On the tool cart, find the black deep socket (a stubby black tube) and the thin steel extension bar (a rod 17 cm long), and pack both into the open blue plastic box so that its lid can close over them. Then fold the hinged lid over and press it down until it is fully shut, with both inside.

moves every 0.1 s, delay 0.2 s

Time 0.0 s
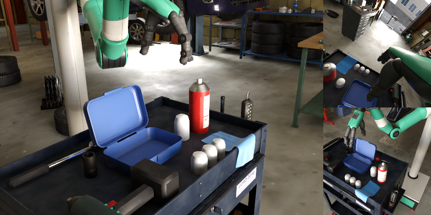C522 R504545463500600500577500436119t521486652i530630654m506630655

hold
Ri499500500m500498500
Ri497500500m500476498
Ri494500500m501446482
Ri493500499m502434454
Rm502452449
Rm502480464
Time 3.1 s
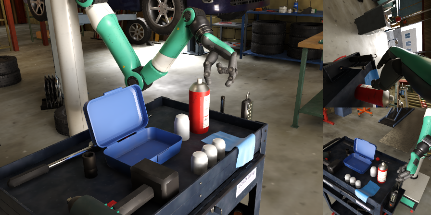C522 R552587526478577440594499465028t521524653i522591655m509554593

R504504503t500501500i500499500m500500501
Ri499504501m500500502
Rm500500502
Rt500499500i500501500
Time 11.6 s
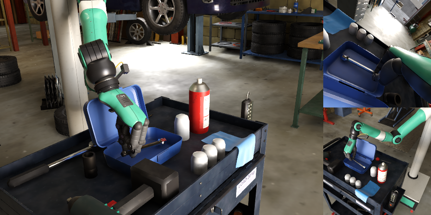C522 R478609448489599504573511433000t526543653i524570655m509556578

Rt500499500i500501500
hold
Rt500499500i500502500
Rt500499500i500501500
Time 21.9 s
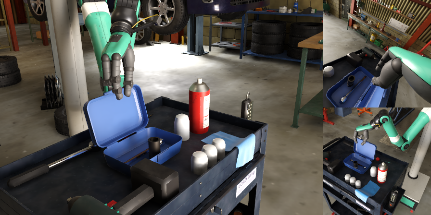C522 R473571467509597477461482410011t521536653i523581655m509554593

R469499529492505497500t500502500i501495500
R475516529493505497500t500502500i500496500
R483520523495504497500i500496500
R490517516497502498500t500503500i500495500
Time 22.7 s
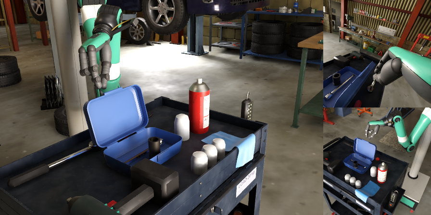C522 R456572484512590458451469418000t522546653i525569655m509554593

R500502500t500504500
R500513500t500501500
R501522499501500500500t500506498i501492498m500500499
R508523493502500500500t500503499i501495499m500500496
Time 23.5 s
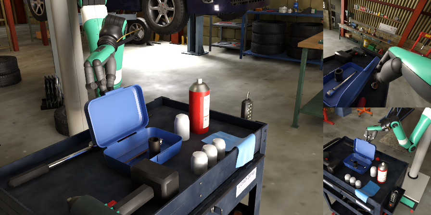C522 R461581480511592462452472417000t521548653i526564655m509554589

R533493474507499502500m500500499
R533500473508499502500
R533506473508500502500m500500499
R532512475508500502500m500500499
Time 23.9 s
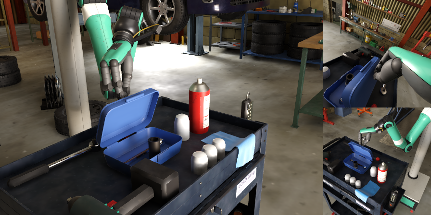C522 R473578470509595470452478415000t521549653i525565655m509554587

R530518476507499502500
R526524478507499501500t500503499
R523528481507499501500
R518528485506499501500
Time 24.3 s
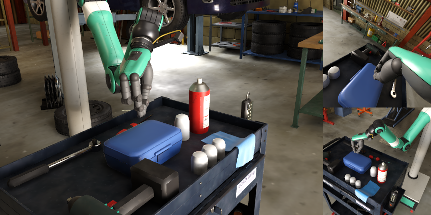C522 R488585457505599485454489412000t521549653i525565655m509554586

R513525490504500501500
R507520494502500500500i501497499
R504514497501500500500
R501507499
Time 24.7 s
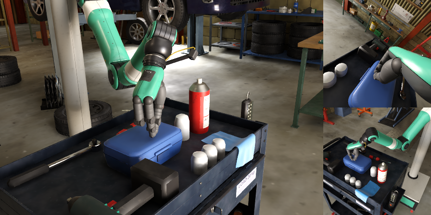C522 R495596452503600494454496411000t521549653i525565655m509554586

Rt501509497i501490497
Rt503516494i503482493m500500498
Rt503519492i503479491m500500496
R499505500i503481492m500500497
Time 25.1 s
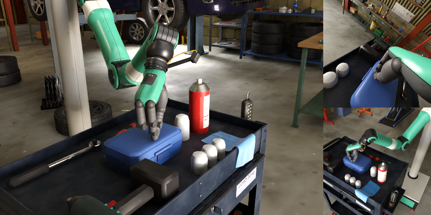C522 R496597451503600495454497411000t520550653i525565655m509554586

R499497500t502511495i499489495m500500501
R498486500t501498499i495500499m500500507
R498471501t502482502i494516502m500500508
R499464503t504487503i496514503m500500507
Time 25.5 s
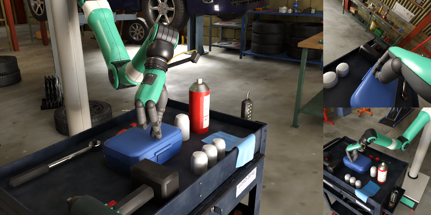C522 R496596451503600495454497411000t517555650i531560653m509554584

R499462504t503485502i496517502m500500504
R498464505t501494501i498508500
R498471504t501491500i498509499
R499480503t501491501i498510500
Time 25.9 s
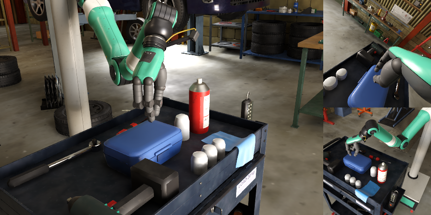C522 R495583452503600494454496411003t520541652i526575656m509554592

R499490501i498508500
Ri499504500
R500500500t500499500
Ri499499500
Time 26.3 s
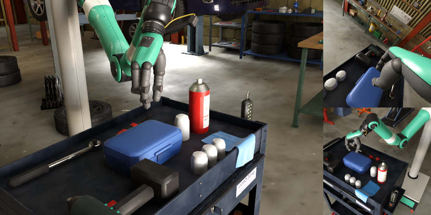C522 R494573454503600495454497411020t521530653i523587655m509554592

hold
Rt500501500
hold
hold
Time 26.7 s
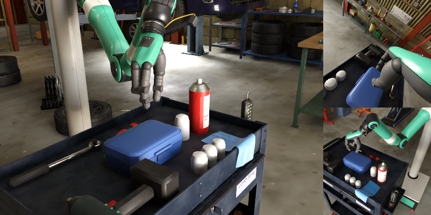C522 R495574454503600495454497411020t521530653i522586655m509554592

hold
hold
hold
hold
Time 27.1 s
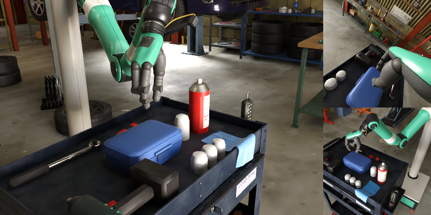C522 R495574454503600495454497411019t521530653i522586655m509554592

done
